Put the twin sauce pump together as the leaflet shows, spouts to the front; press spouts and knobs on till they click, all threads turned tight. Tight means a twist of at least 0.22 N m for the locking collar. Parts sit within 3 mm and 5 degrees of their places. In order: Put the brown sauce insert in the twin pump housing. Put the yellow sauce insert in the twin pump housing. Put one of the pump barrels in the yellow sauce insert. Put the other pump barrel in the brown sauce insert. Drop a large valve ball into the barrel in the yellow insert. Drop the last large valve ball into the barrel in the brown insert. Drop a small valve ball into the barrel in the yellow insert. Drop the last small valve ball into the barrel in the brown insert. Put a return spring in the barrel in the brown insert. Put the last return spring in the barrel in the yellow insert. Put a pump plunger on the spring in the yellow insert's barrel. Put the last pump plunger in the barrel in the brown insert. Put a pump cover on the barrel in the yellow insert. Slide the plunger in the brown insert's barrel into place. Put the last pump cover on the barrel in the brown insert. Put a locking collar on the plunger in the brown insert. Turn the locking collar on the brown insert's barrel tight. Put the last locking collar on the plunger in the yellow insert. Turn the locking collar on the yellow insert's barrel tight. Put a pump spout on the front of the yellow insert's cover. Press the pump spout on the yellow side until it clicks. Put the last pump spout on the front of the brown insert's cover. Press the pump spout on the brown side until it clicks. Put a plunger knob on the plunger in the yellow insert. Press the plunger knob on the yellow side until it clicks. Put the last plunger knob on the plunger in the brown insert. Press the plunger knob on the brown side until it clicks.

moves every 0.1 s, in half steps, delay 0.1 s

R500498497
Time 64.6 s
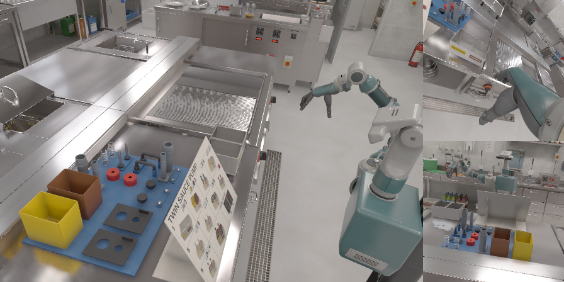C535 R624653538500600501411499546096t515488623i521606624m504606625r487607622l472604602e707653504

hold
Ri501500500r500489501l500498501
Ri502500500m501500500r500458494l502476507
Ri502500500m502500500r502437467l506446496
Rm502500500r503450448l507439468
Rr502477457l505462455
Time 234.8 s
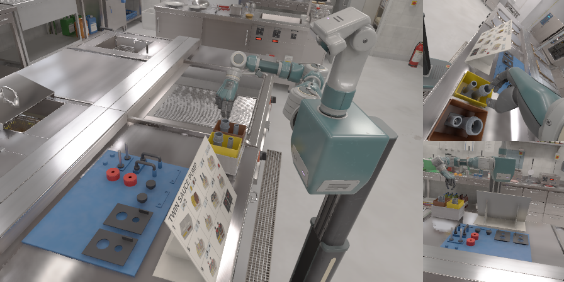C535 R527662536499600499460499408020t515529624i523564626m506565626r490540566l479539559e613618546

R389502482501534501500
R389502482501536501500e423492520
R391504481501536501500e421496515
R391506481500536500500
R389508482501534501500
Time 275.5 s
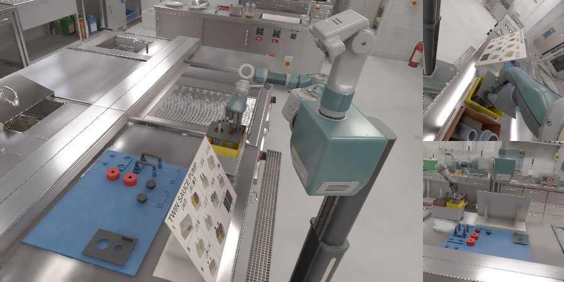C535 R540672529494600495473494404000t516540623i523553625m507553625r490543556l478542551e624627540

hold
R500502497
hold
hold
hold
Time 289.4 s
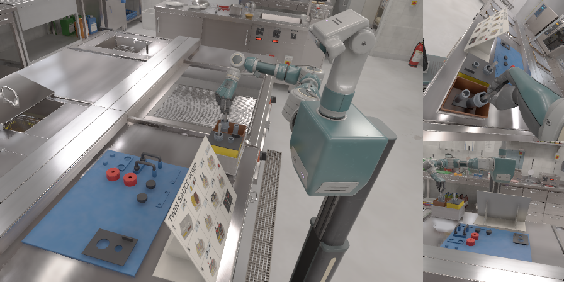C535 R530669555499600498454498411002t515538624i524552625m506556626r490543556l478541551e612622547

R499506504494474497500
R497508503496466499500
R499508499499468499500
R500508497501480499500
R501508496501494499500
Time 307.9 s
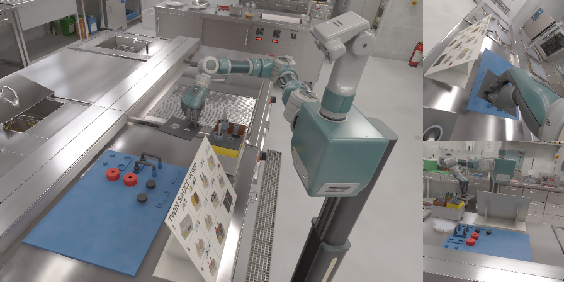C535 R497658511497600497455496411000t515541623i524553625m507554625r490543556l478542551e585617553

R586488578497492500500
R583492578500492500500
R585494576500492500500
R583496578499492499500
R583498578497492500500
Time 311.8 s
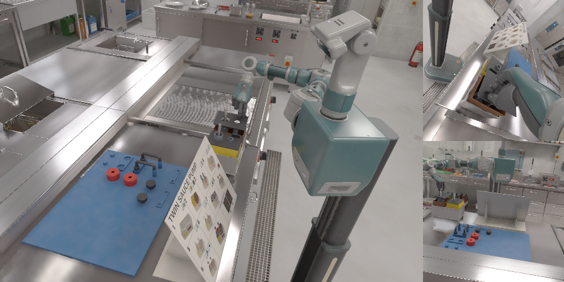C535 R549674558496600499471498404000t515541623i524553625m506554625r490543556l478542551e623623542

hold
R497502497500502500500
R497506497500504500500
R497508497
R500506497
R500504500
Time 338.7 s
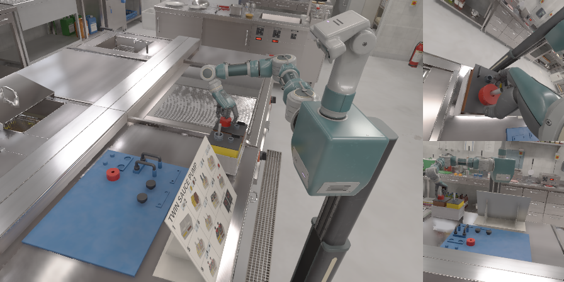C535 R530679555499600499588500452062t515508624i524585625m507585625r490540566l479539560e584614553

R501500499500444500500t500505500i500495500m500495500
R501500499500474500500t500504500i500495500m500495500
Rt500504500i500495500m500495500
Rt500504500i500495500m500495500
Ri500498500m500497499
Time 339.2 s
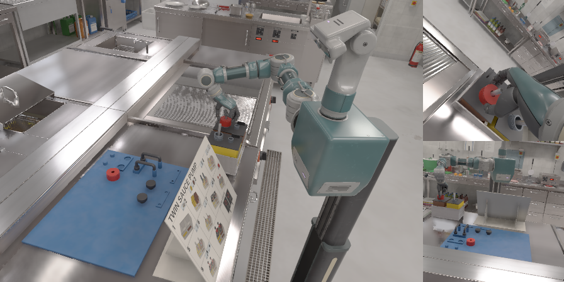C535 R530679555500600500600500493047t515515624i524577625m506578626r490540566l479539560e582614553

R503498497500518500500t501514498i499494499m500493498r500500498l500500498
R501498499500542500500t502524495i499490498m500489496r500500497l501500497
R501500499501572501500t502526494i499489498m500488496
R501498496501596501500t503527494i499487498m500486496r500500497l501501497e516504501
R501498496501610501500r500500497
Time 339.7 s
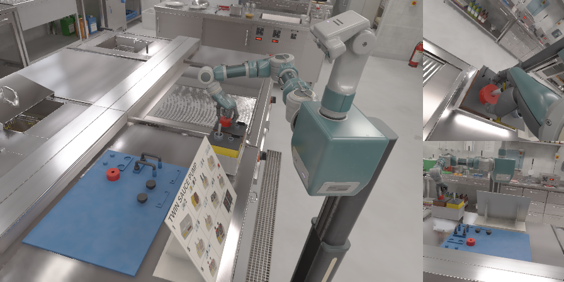C535 R530679555500600500591500458044t515517624i524576625m507577625r490540563l479539557e583613553

R503498497500612500500l500500498
R503498497500612500500r500500497l500500498e552498498
R503500497501614501500
R503500497501614501500r500501497l500501498
R503498497500612500500e583502483
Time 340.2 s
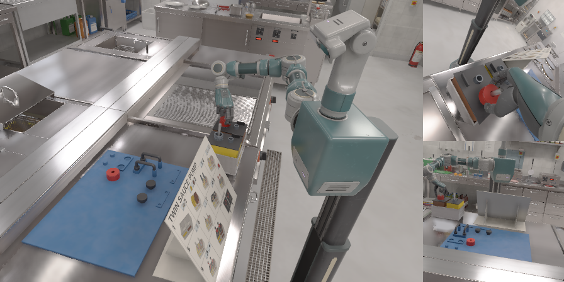C535 R530679555500600500505500400044t515517624i524575625m507576625r490540558l479540553e598613552

R501500499500612500500
R501500499501614501500r499501499l500501498
R503500497503614500500
R503500497503612500500
R500500497501606501500r500501499
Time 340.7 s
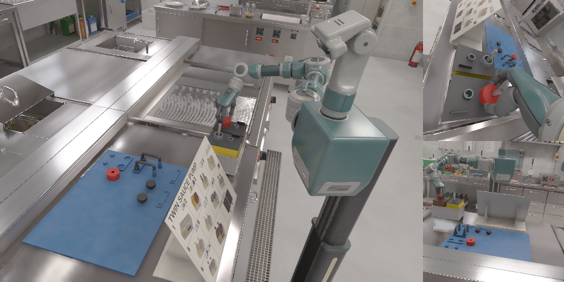C535 R530679555501600500425500434044t515517624i524575625m507576625r490542557l478542551e617611546

R500500497501598501500
R500500497503588500500
R500500497503564500500
R499500496503540500500
R500500497500528500500
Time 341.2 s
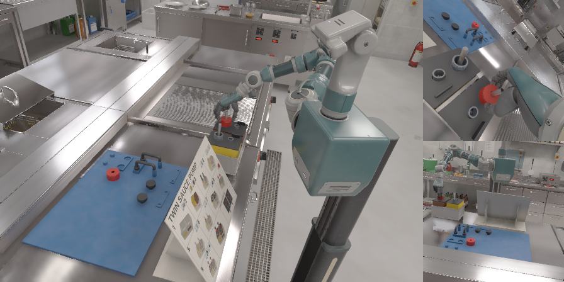C535 R530679555500600500400500501044t515517624i524575625m507576625r490542556l478542551e624593539

R500500497500526500500
R500500497501526499500
R500502494501524499500e446438498
R498502493500524500500
R500500494499526501500e511516503
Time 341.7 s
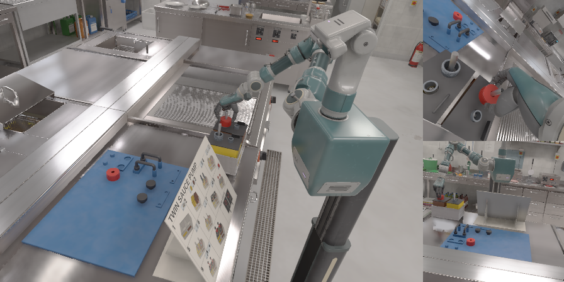C535 R530679555500600500403500525044t514517624i524575625m507576625r490542556l478542551e614577537

R500500494499538499500e538554506
R500502494500556497500t505527494r500501500
R497500494501570499500
R499500496503584500500
R497500494501598499500e465556536
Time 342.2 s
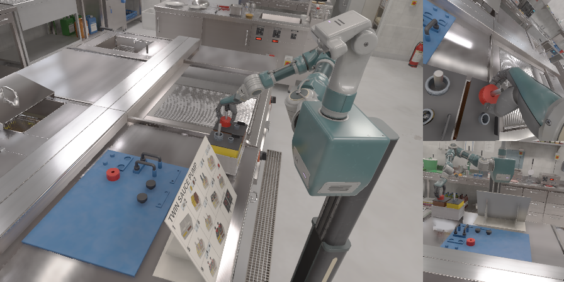C535 R531679555500600500422500563044t516517624i524575625m507576625r490543556l478542551e623591539

R496500496500610500500
R496500496500614500500
R497500497501616499500
R499500496500614497500
R499500496500614497500
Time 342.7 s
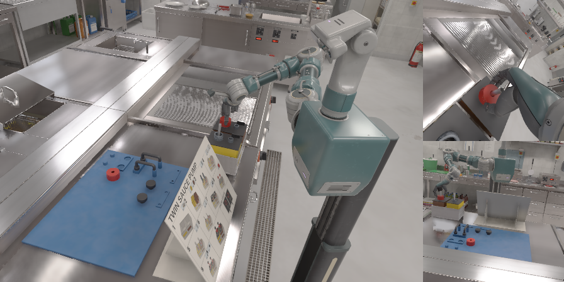C535 R530679555499600500507500600044t516517624i524576625m507576625r490543556l478542551e607603549

R500500494500614497500t502526493i498487497m499487497
R500500494500606497500
R500500494500588497500
R500498494499560499500t501513498i499493499m500493499
R500498494499530499500t500499500i500499500m501500500
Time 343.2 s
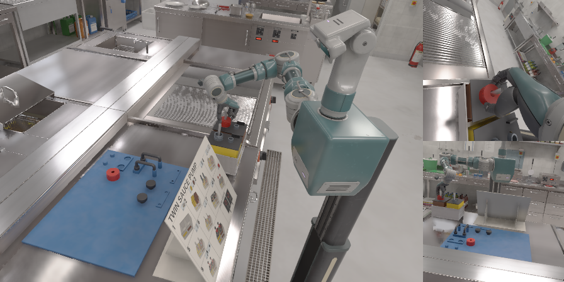C535 R530680555500600501581500559044t516518624i524576625m506577625r490543556l478542551e587610553

Ri500501500
R501498496500500500500t500499500i500501500m500501499
Rt500498500i500502500m500502499
Rt500497500i500502500m500502500
Rt500492500i500508500m500508500r500498503l500499503
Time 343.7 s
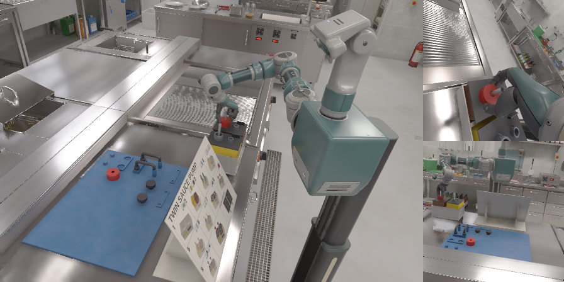C535 R530679555500600500585500552050t516515624i524579625m507579625r490543556l478542551e585611553

Rt500494500m500506500r500497504
Rt499496500i500504500m500503500r500498507l501498506
hold
Rt499500500r500500504l500500503
Rr500500502l500500502
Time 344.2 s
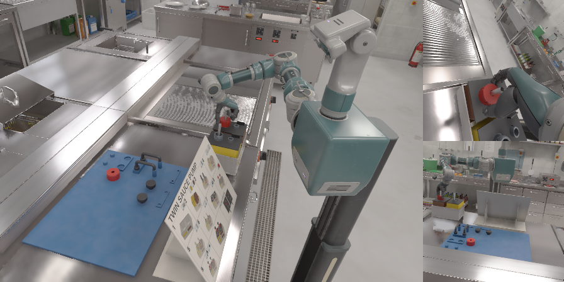C535 R530679555500600500585500553062t515508624i524585625m507585625r490540563l479539557e585611553

Rr500500502l500500502
Rr500500502
hold
R503500497500486500500
R503500497500460500500
R501498499500430500500e541492498
R503498500499406501500
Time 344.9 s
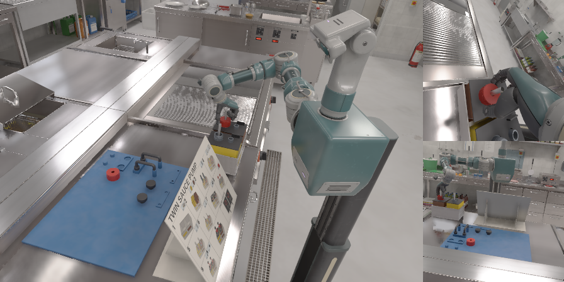C535 R530680555500600500578500562062t515508624i524585625m507585625r490540566l478539559e586610553

R504498499499394501500
R504498499500388500500
R503498497500386500500e596460470
R501498499500386500500
R501498499499386501500
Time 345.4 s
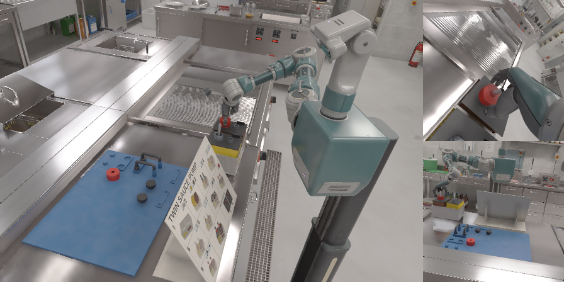C535 R530680555501600500499500600062t515508624i524585625m507585625r490540566l478539559e605603549

R501498499499386501500
R503500497499396501500
R501500499499414501500e521448473
R500500500499428501500
R499498501497438503500
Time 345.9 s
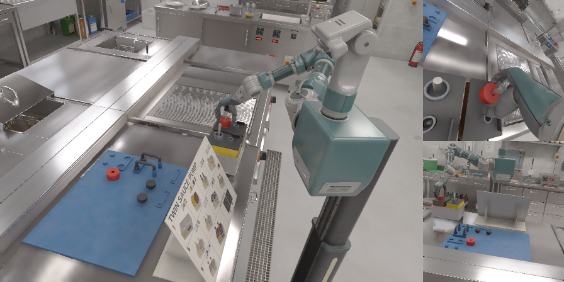C535 R530680554501600500420501560062t515508624i524585625m507585625r490540566l478539559e621590540

R499500499499458501500
R496498499500476503500e460456498
R500500494499484501500
R506500497497486500500
R501502499500488500500e378414485
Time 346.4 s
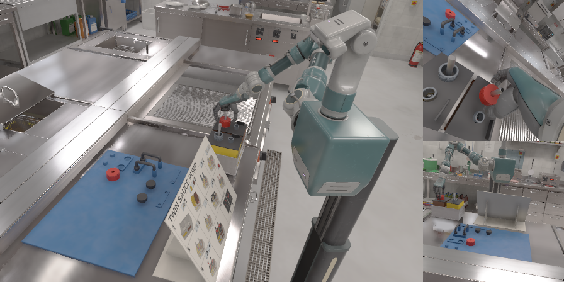C535 R530679555500600500404500528062t515508624i524585625m507585625r490540566l478539559e612575537

R494502500504488501500
R494502497501486501500e438476495
R501502496500486500500
R504502493499486499500
R503500494500486500500
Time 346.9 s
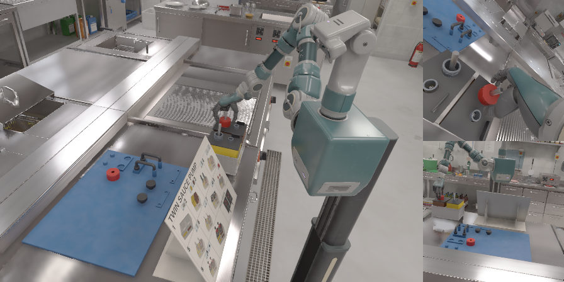C535 R530679555500600500401500516062t515508624i524585625m507585625r490540566l478539559e593562534

R501500496500486500500
R500500497500486500500
R503500497500486500500
R503500497500486500500
R501498499499486501500
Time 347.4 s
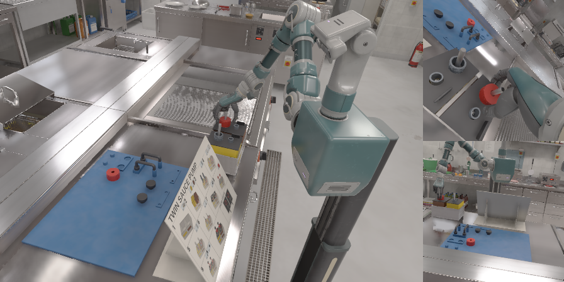C535 R530679555500600500400500504062t515508624i524585625m507585625r490540566l478539559e585560533

R499498499499468501500
R500500497500432500500
R503502497500402500500
R504502499499390499500
R504500499499388499500
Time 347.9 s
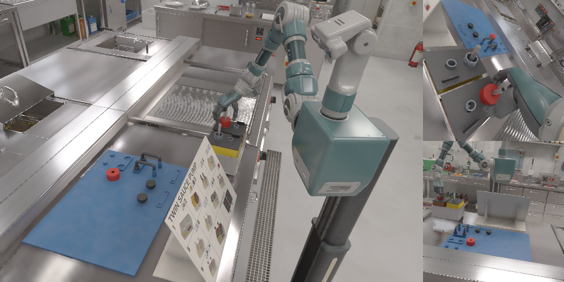C535 R530679555500600501408500460062t515508624i524585625m507585625r490540566l478539559e573561534

R504498499499388501500
R503498497499388501500
R503498497500388500500e452540512
R503500497499388499500
R503498497499388499500
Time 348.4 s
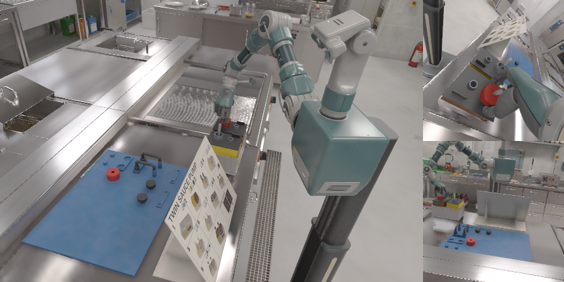C535 R530679555499600500484500401062t515508624i524585625m507585625r490540566l478539559e562570538

R503498500500388500500e456518496
R503498500500388500500
R504498499500388500500
R504498499500388500500e461488474
R503498500500396500500t500505500i500495500m500495500
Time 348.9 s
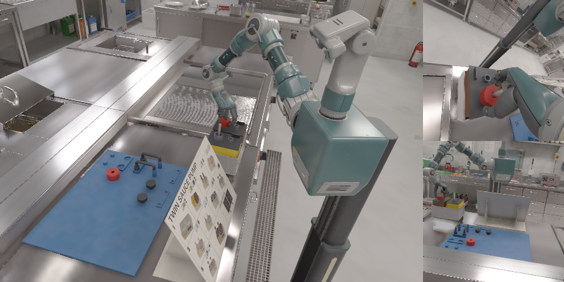C535 R530680555500600500574500433062t515508624i524585625m507585625r490540566l478539559e551572535

R501498499499412499500
R501498499500438500500t500505500i500495500m500495500
R504498499500470500500t500504500i500495500m500495500
Rt500499500i500495500m500495500
R503500497i500495500m500495500
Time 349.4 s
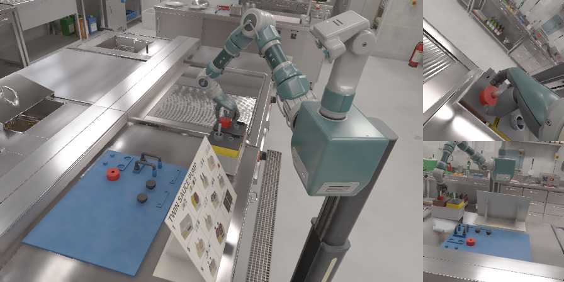C535 R530679555500600500600500493050t515513624i524578626m507577625r490540566l478539559e546567530

Rt500499500i500495500m500495500
R503498497500512500500i500494500m499500500
R503498497501538501500i500494500
R501500499501566501500i500497500e509524522
R501500499500592500500t500510499i499496499m500494499r500500499
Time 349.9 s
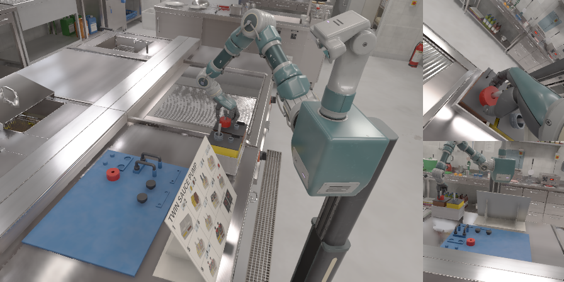C535 R530679555500600500598500482048t515511625i524572626m506576626r490540566l478539559e547568531

R503500497500606500500t501520497i498492498m500489497r500500497l501500498
R501500496501612501500t502527495i498488497m500486496
R501500496503612500500i498488497m500486496r500500497l501500497e537514525
R501498496500612500500t503526495i498486496m500483495r500500497
R500500497500612500500r500500497l500500498
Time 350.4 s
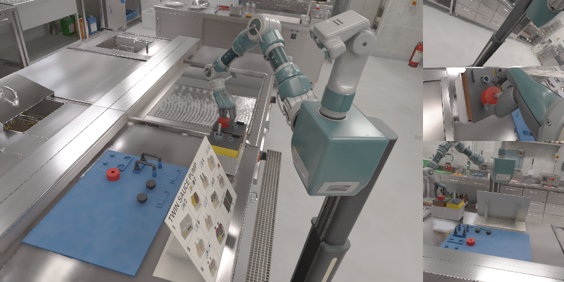C535 R530680555500600500547500412042t515516624i524570625m506575625r490540563l479539557e554573537

R500500500501612501500r500500497l500500498e541486504
R500500500503612500500r500500497l500500498
R500500500503614500500
R499500499503614500500t501526494r500501497l500501498
R501500501503612500500
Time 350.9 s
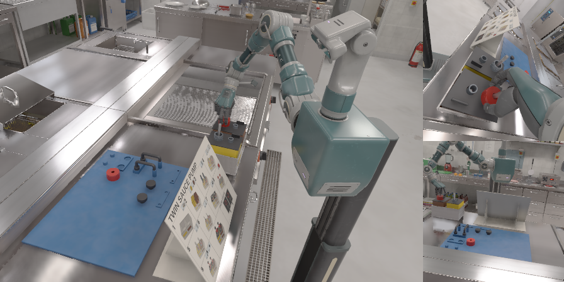C535 R529680554500600499443499418041t516516624i524569625m506574625r490540559l479540554e568566537

R503500503504612499500
R501500504504612499500r499501499l500501499e565470485
R503498503504598499500
R507500501503564497500
R509500503503536497500r500502499l500501499
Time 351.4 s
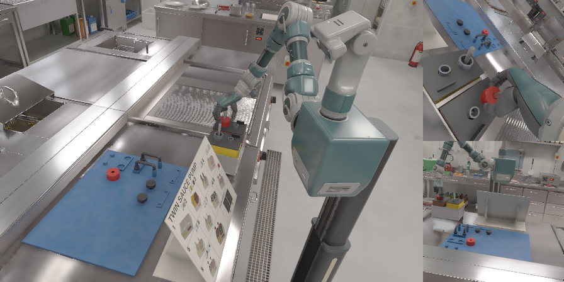C535 R529680554499600499400499496041t516516624i525570625m507574625r490542556l478541552e584561534

R506500503504524499500
R506500503504524499500e540510505
R507498504504524499500
R508500500501522499500
R508500497500520497500e604564517
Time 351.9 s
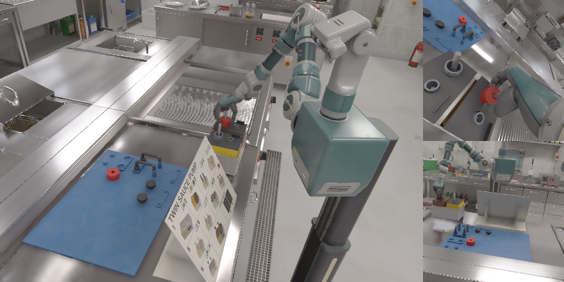C535 R529680555499600500402499517041t517516624i525570625m507574625r490543556l478542551e594563535

R507500498503522497500e594574515
R503500500504526499500
R503500500503544497500e564578509
R503500500503564497500t499525494i498487497
R503500500503578497500
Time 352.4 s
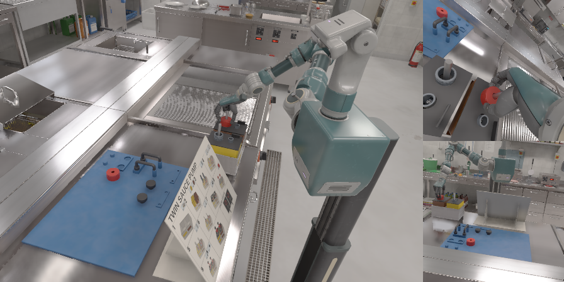C535 R530680555499600498409500542041t516516624i525569625m506574625r490543556l478542551e617581538

R500500500504592499500
R501500499503606497500
R503498497503612497500
R504498496503614497500
R504498496503614497500
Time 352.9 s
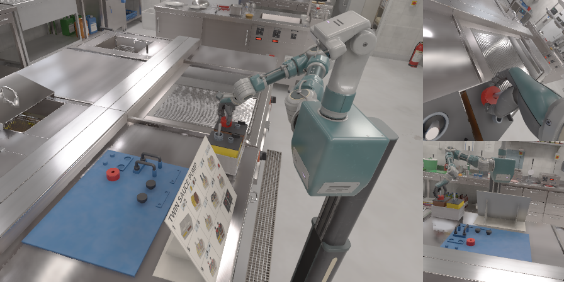C535 R529680555499600499479501598041t515516624i525570625m507575626r490543556l478542551e608601548

R504498493503614497500
R504498493501614499500
R504498493501610499500
R503498494501594499500
R504498496500572497500t501518497i498491498m499488497
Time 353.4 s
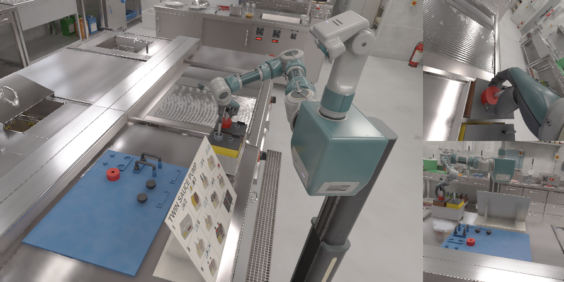C535 R529680555499600500563500577041t515516624i525569625m507575626r490543556l478542551e590609553

R501496496500540500500t501505499i499498499m500496499
Rt501499500i500501500m500501500
Rt500499500i500501500
Rt500498500i500501500m500501500
Rt500498500i500502500m500502500
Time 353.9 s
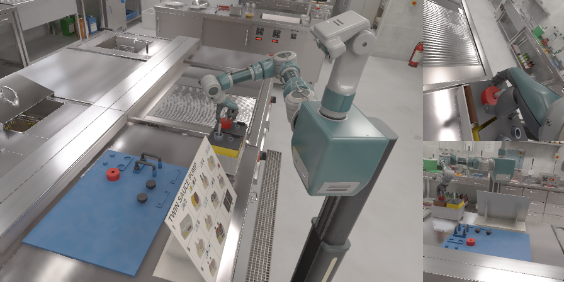C535 R530680555500600500585499552045t515514624i525572626m507577626r490543556l478542551e585611553

Rt500495500i500508500m500505500r500499502l500499501
Rt500493500i499514499m500509499r500498504l500499503
Rt500496500i498512499m500507499r500496505l500499504
Ri498505500m500503499r500498506l501498506
Rt500501500m500499500r500500504
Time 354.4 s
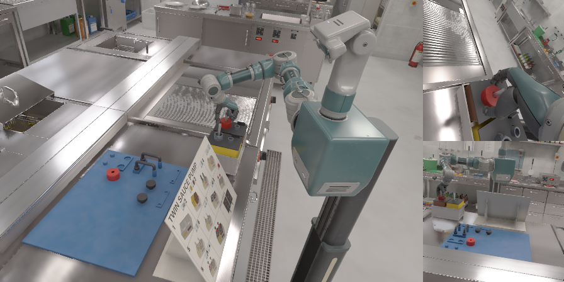C535 R529680555500600500585500553063t515508624i525585625m507586625r490541559l478541553e584611553

Rr500501503l500500502
Ri500499500r500500502l500500502
Rr500500502
Rr500500502l501499502
R503498497500494500500
R503498497500472500500
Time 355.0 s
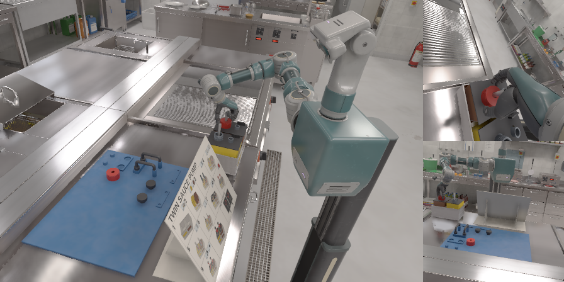C535 R529680555500600500585500553061t515509624i524585625m507585625r490540566l479539559e585611553

R503498497500446500500
R503498497499420501500e547486495
R503498497499402501500
R503498497499392501500
R504500499500390500500e587462476
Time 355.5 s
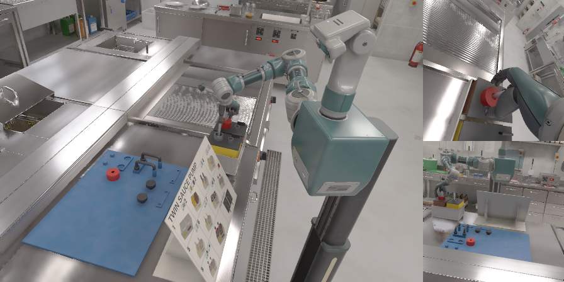C535 R529680555500600500539500592061t515509624i524585625m507585625r490540566l479539560e593608552

R503498497500390500500
R503498497500390500500
R503498497499392501500
R503500497499392501500e573452456
R503500497499398501500
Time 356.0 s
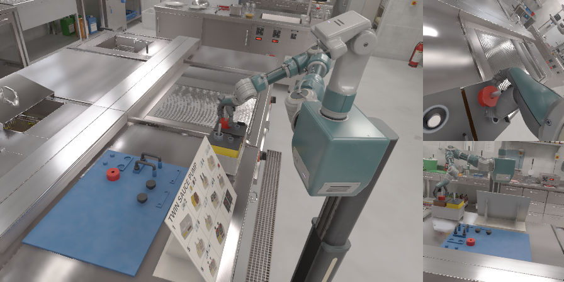C535 R530680554501600500447501585061t515509624i524585625m507585625r490540566l479539560e615596544

R503500497499404501500
R500498500499426501500
R497498503500452503500e460440492
R497498500500470503500
R501500499499474501500
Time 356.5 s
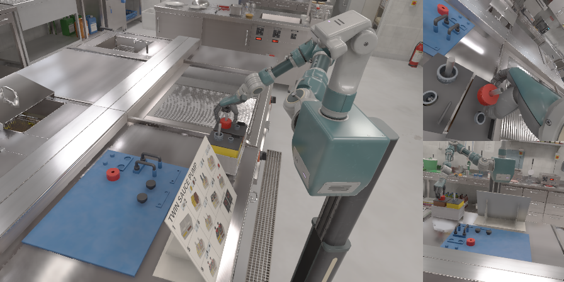C535 R530680554501600501406500534061t515509624i524585625m507585625r490540566l479539560e616580538

R501500499499474501500
R499500499500474500500
R497500497500474500500e394446489
R499502496499472501500
R501502496499452501500
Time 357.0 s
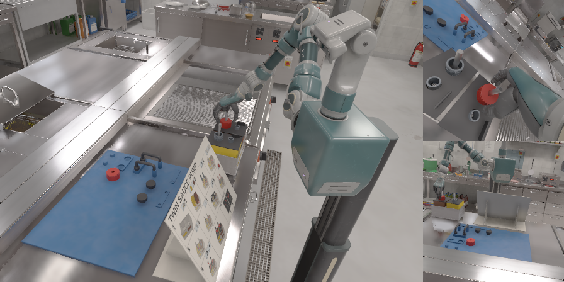C535 R530680555500600501401500511061t515509624i524585625m507585625r490540566l479539560e595563535

R506502497499428501500
R504500496499408499500
R503500494499398499500
R504500496499392499500
R504500496497392500500
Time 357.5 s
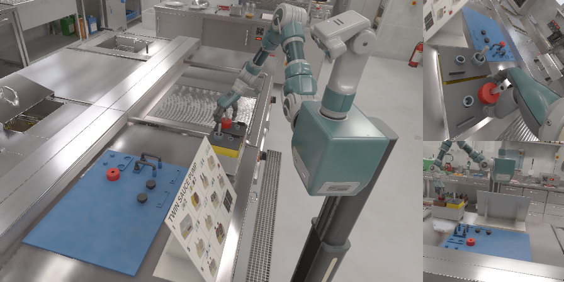C535 R530680554500600501418500443061t515509624i524585625m507585625r490540566l479539560e574562535

R504498496497392500500
R504498496499392501500
R504498496500392500500e453536511
R503498497500392500500
R503498497499392499500
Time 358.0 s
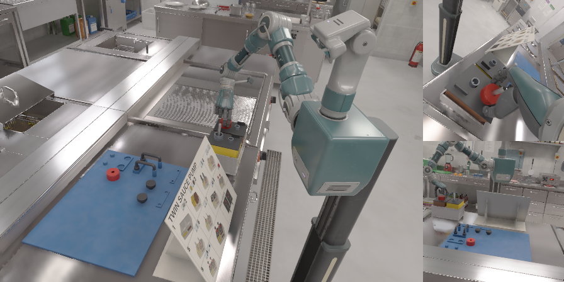C535 R530680554500600500500500400061t515509624i524585625m507585625r490540566l479539560e563571539

R504498499500394500500e457516495
R504500499500394500500
R503498497500392500500
R503498497499402499500
R503498497500420500500e473488482
